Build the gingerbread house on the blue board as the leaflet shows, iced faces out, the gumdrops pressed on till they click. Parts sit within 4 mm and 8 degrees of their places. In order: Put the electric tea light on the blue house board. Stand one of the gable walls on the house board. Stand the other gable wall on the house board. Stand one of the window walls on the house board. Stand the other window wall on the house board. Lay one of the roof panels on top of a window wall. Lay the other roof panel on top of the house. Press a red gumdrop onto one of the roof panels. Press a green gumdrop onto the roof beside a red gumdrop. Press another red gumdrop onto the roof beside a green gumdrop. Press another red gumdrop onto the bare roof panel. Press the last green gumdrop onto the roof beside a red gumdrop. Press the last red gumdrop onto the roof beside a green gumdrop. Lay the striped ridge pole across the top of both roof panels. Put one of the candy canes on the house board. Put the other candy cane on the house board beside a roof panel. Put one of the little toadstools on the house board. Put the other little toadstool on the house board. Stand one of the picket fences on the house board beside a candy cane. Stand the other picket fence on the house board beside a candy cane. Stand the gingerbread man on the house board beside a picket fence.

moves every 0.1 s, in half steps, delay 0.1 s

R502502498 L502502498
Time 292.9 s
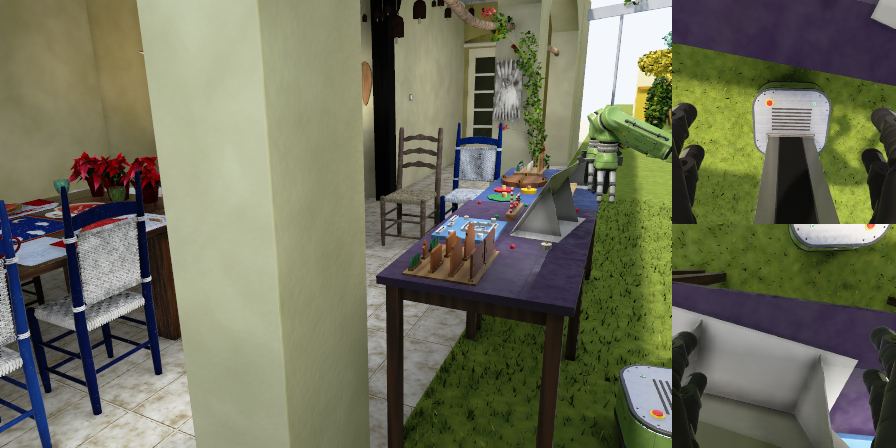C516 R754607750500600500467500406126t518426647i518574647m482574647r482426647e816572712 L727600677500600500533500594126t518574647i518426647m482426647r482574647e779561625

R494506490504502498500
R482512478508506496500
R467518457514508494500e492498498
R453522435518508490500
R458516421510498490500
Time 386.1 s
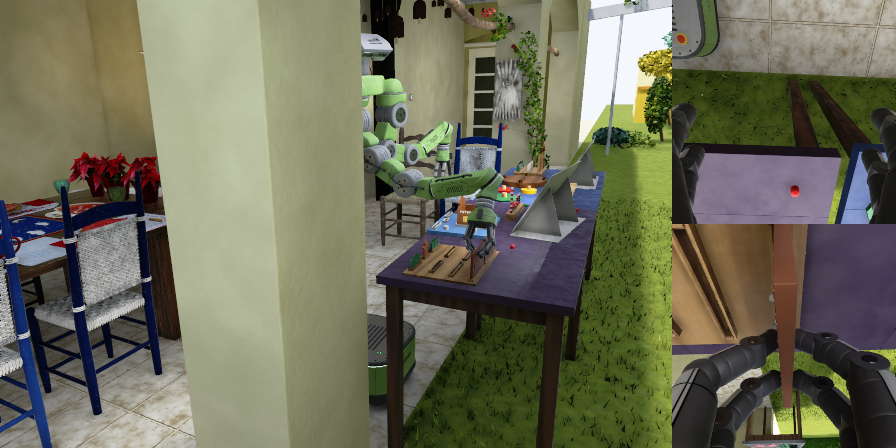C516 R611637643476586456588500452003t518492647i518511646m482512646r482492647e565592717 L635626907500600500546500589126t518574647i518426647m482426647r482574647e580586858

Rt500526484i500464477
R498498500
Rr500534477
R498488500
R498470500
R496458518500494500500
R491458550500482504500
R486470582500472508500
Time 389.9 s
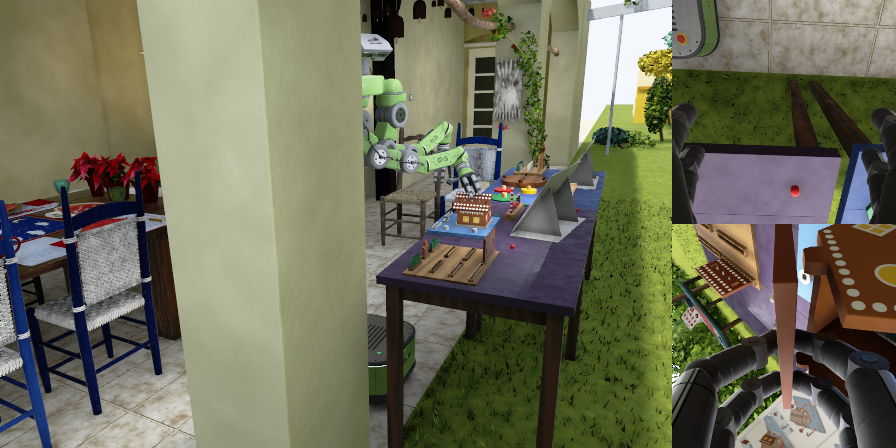C516 R644621776514556418529576558001t518493646i518510646m482510646r482493646e570583787 L635626907500600500546500589126t518574647i518426647m482426647r482574647e580586857

R500506506502500498500
R500508506
R500508504
R502506504
R500506506
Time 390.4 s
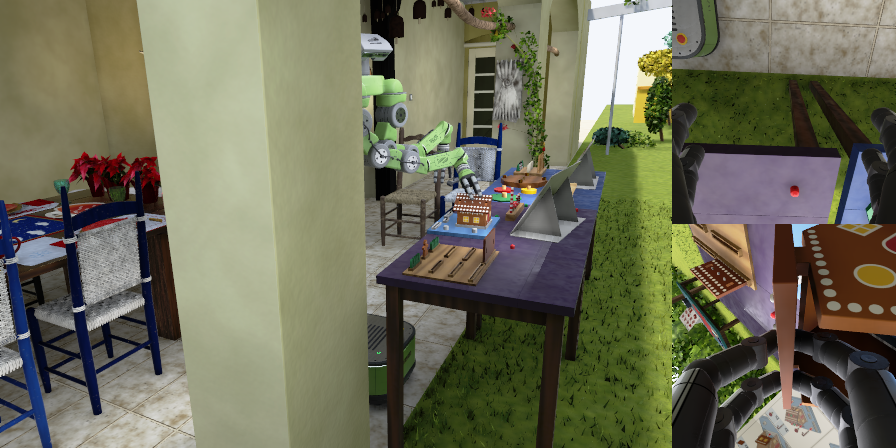C516 R645623778515557419530576558001t518493646i518510646m482510646r482493646e571583788 L635626907500600500546500589126t518574647i518426647m482426647r482574647e580586857

R500506506
R500506504
hold
hold
hold
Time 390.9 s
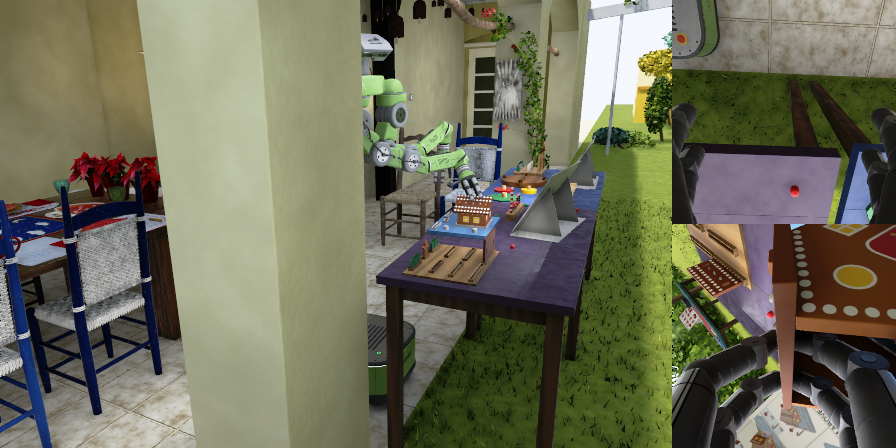C516 R646625779515557419530576558001t518493646i518510646m482510646r482493646e572582789 L635626907500600500546500589126t518574647i518426647m482426647r482574647e580586857

Lt500502499i500498499m500498499r500502499
Lt500509496i500491496m500491496r500509496
Lt500518488i500481489m500481489r500519489
Lt500523483i500476484m500476484r500524484
Lt500520484i500479485m500479485r500521485
Lt500511490
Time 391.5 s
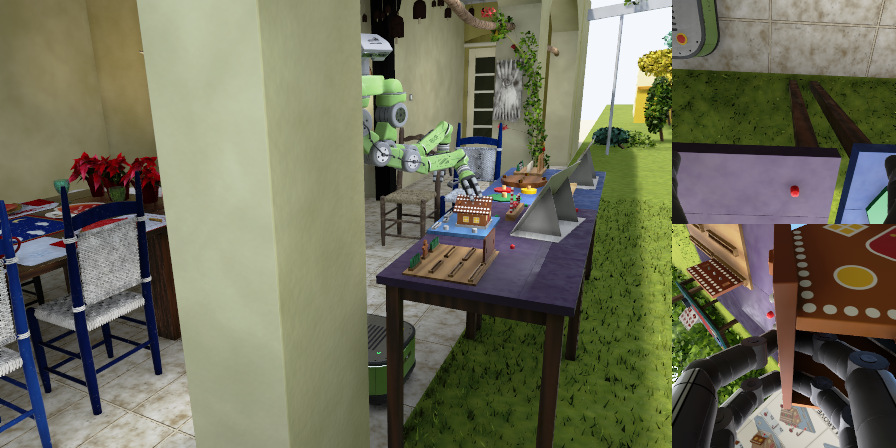C516 R646625779515557419530576558001t518493646i518510646m482510646r482493646e572582789 L635626907500600500546500589126t518594633i518407635m482407635r482593635e580586857

hold
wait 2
R498498500500500500500t500513494i500480490m500481491r500519490 Lt500499500i500501500m500501500r500499500
R498498502t500501500i500499500m500499500r500501500
Rt500499500i500501500m500501500r500499500
R496496504t500499500i500501500m500502500r500499500 L500498496500502500500i500498499m500498499r500502499
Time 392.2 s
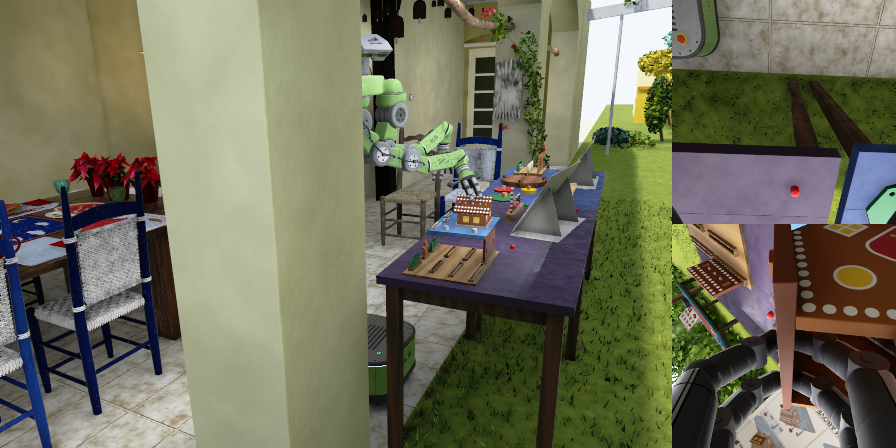C516 R646625779514556419530576558003t518492647i518511646m482511646r482492646e572582789 L635626907500600500546500589126t518600627i518401631m482401631r482599631e580586857

R494486518t500499499i500502499m500502499r500499499 L512494484500510500500
R493474532t500498499i500502499m500502499r500499499 L531488467500518500500
R495458542502494496500t500494499i500505500m500505500r500494499 L551482445500532498500
R497450534506486492500m500504501r500494500 L566478427500542498500
R498448494514480488500t500496500i500503501m500502501 L574476418500546496500
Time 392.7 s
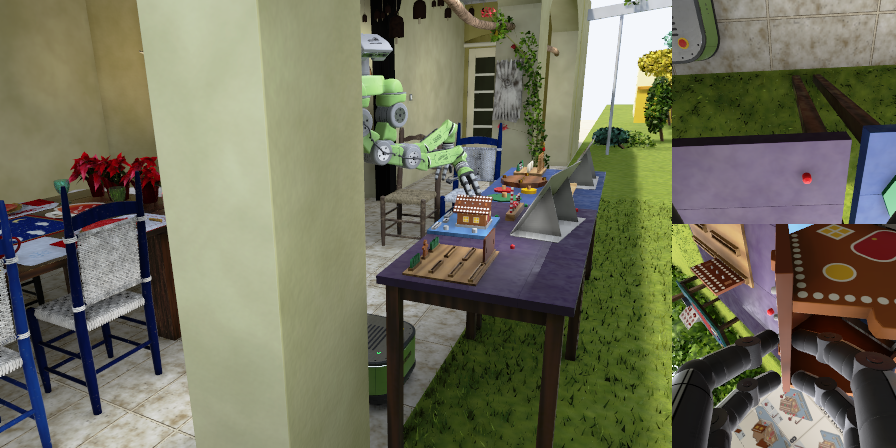C516 R645620785516557419529575559010t518488646i518514646m482514646r482489646e572579792 L642624901500600500557500582126t518599627i518399629m482399629r482601629e582584856

R493450446522476488500i500500501 L574474416500546496500
R478462405526482493500 L574474414500546496500
R464476387526492499500i500499500 L576474414500548496500
R457488381524500505500 L578476416500548496500
R457492383524502509500 L578476418500548496500
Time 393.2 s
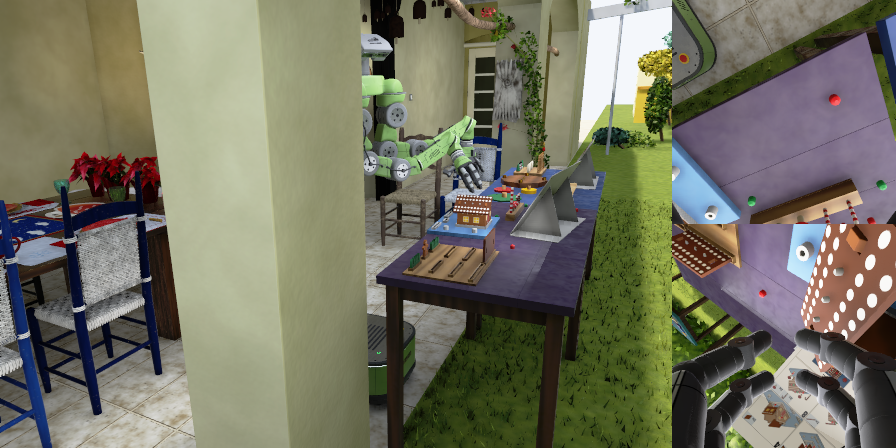C516 R643610772532570436523560577016t518484646i518516647m482516647r482484646e558590777 L662618880502600501586498551126t518599627i518399630m482399630r482601630e592579853

R455496385524504511500 L574476416500548496500
R453496385522506512500 L570474412500550494500
R451498383522508512500 L562474403502552492500
R451498381524508513500 L552474397502552488500
R451498381524506513500 L536476391502552486500
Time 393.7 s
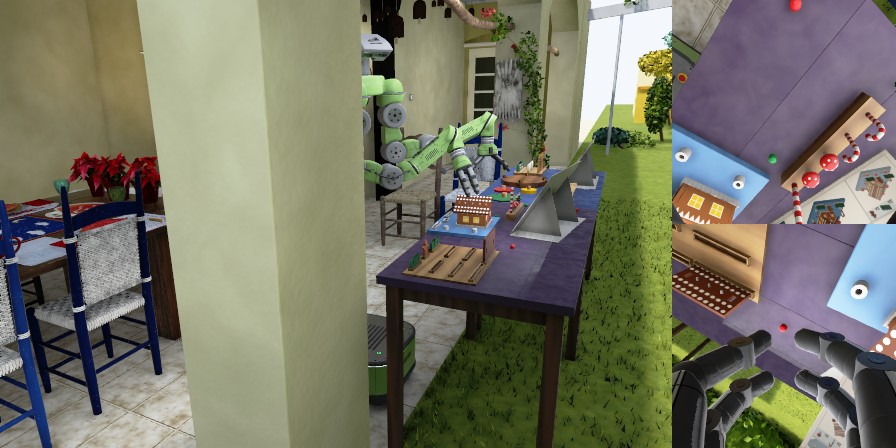C516 R633609746526583450521546586016t518484646i518516647m482516647r482484646e550594760 L680613860504600500599496514126t518599627i518399630m482399630r482601630e605574847

R451498383524506513500 L522476388504554482500
R446500387522508512500 L507480386506552480500
R444500389522508512500 L495484384506550478500
R438504393520508510500 L479486385506548478500
R434508397520508508500 L466488387509544476500
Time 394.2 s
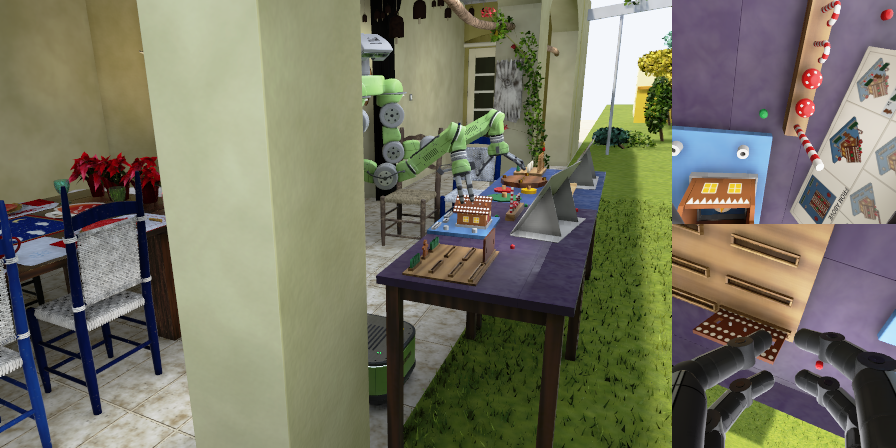C516 R619610714513594470522527594016t518484646i518516647m482516647r482484646e546590746 L687608828519598500591482463126t518599627i518399630m482399630r482601630e604575836

R426512400518510508500 L454490389511542476500
R422514406516510508500 L448492393511538476500
R418518410514510506500 L444492395513538476500
R416522416514510504500 L444494397513536474500
R410526422512512504500 L444494395515536474500
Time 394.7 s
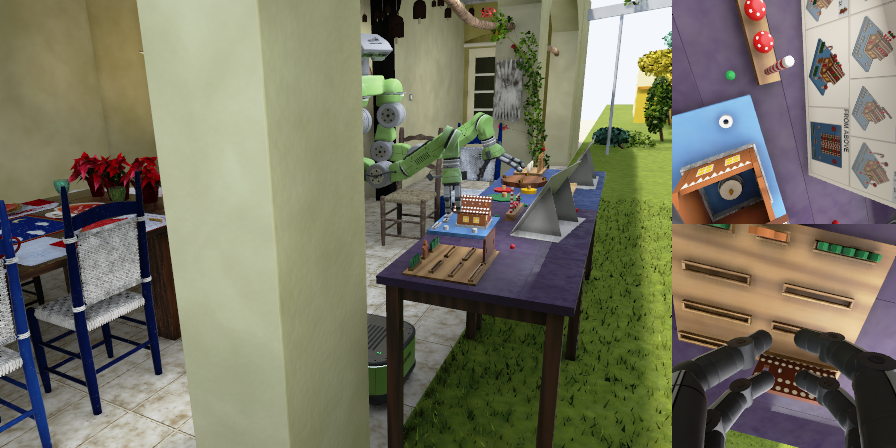C516 R600613689504599485528513595016t518484646i518516647m482516647r482484646e540586736 L677605800539592499566471431126t518599627i518399630m482399630r482601630e590583828

R406528430510512504500 L446496395517534474500
R403530436508514502500 L446494395519534476500
R401532440508514502500 L444494397521534476500
R401532442508514502500 L444494397521532474500
R403532444508512502500 L444498397521530474500
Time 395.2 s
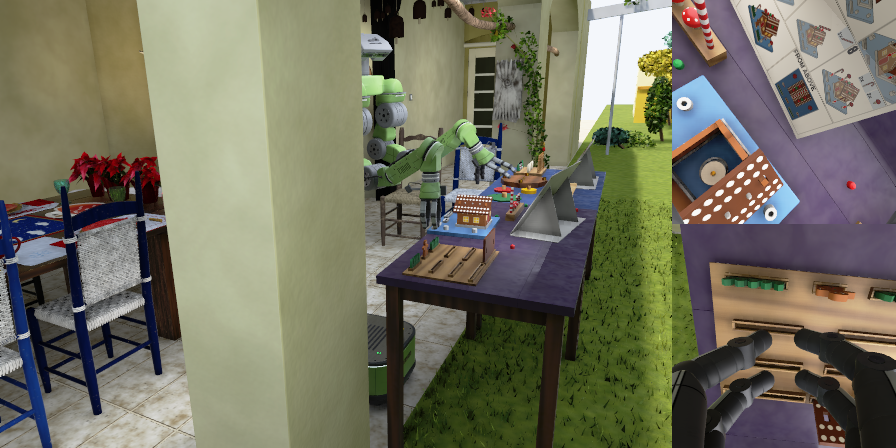C516 R576621670501600495539504592016t518484646i518516647m482516647r482484646e532588730 L664603772559581498534473410126t518599627i518399630m482399630r482601630e579588822

R419526454504510502500 L446502397521530474500
R441518469502508502500 L446506397521530476500
R468508485 L446512399519530476500
R488502496500502500500 L446518401516528478500
L446526403512528480500
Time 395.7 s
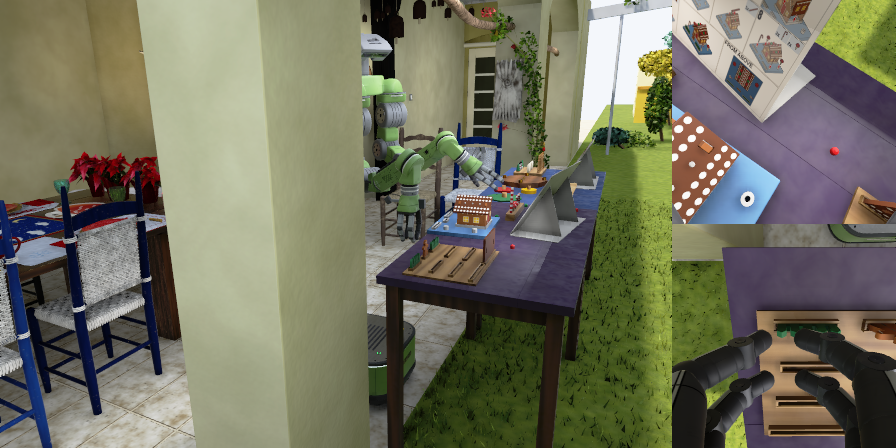C516 R558627660500600500546500589016t518484646i518516647m482516647r482484646e527590726 L651604744574567495505488401126t518599627i518399630m482399630r482601630e574589813

L448532405510528480500
L448540407506528482500
L450548409504528484500
L452556415498528484500
L454564419496526486500
